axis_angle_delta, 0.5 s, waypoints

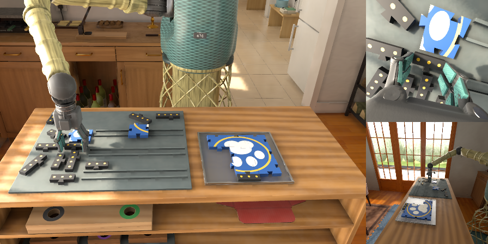R 763 -445 32, 0 0 -100, -9 100 0, 70. Base. Camera 1680 -42 725, -85 -2 -53, -3 100 2

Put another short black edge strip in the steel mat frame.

position: 0.0 -0.1 -0.2; rotation: -0.57 -0.73 0.37 0.1; gripper: 6.0
base: 0.0 0.0 0.0
